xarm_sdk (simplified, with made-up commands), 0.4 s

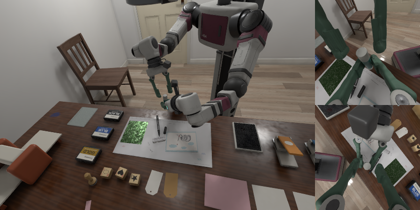R 519 134 929, 4 47 -88, 100 -9 0, 42. L 520 144 868, 0 -82 -58, -100 0 0, 18. Camera 778 627 1347, -30 -69 -66, -86 50 -13
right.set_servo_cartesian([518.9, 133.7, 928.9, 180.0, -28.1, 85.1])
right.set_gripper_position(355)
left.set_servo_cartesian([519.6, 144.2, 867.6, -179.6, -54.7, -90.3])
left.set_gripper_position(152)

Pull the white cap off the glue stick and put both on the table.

right.set_servo_cartesian([518.6, 140.1, 914.4, 180.0, -28.3, 85.0])
right.set_gripper_position(15)
left.set_servo_cartesian([519.7, 144.3, 867.6, -179.6, -54.7, -90.3])
left.set_gripper_position(0)
